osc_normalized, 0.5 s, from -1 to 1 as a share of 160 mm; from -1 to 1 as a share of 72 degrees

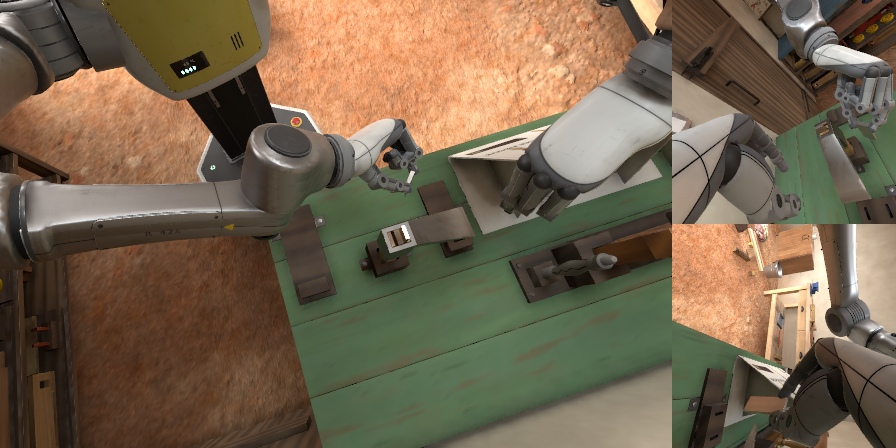R 571 161 214, 57 43 -70, -58 81 3, 6, tips 16 35 134, 17 67 135, 7 48 68, -11 46 60. L 691 230 314, 17 2 -98, -11 99 0, 17, tips 15 -28 134, 17 -75 136, 7 -47 80, -11 -43 71. Base. Camera 702 -28 692, -25 11 -96, 52 85 -4

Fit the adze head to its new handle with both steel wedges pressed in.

[0.103, -0.342, 0.286, -0.002, 0.001, 0.422, 1.00, 0.000, 0.000, 0.000, 0.000, 0.000, 0.000, 0.000, 0.000, 0.000, 0.000, 0.000, 0.000, 0.000, 0.000, 0.000, 0.000, 0.000, 0.000, 0.67, 0.000, 0.000, 0.000, 0.000, 0.000, 0.000, 0.000, 0.000, 0.000, 0.000, 0.000, 0.000, 0.000, 0.000, 0.000]
